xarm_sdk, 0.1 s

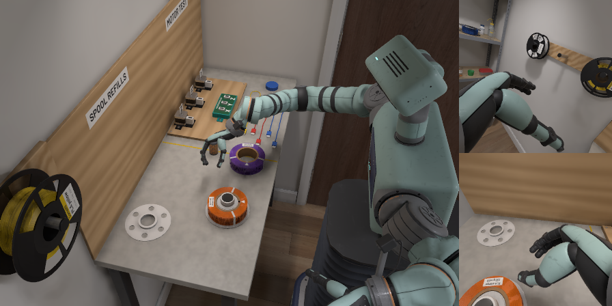R 559 -28 977, 0 67 -74, 96 -20 -18, 34, tips 12 15 105, 18 62 105, 4 63 105. L 275 475 1216, 85 -34 -41, -39 -92 -5, 81, tips 13 10 103, 18 -89 104, 3 -89 105. Base. Camera 315 813 1839, 16 -71 -68, -98 -22 0
right.set_servo_cartesian([559.3, -28.3, 976.9, -166.2, -40.3, 69.0])
right.set_gripper_position(363)
right.move_thumb(12.3, 15.5, 104.7)
right.move_index(17.7, 62.3, 105.3)
right.move_middle(3.7, 62.8, 105.2)
left.set_servo_cartesian([275.3, 475.0, 1216.0, -173.4, -65.5, -29.2])
left.set_gripper_position(850)
left.move_thumb(12.7, 10.3, 103.3)
left.move_index(17.8, -89.0, 104.3)
left.move_middle(3.4, -89.5, 105.3)
base.move(0.0, 0.0, 0.0)

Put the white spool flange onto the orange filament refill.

right.set_servo_cartesian([565.3, -72.6, 990.1, -168.4, -41.4, 65.4])
right.set_gripper_position(365)
right.move_thumb(11.9, 14.8, 104.1)
right.move_index(17.7, 62.4, 105.3)
right.move_middle(3.7, 62.9, 105.1)
left.set_servo_cartesian([275.2, 474.7, 1216.2, -173.5, -65.5, -29.1])
base.move(-0.1, -0.1, 0.0)
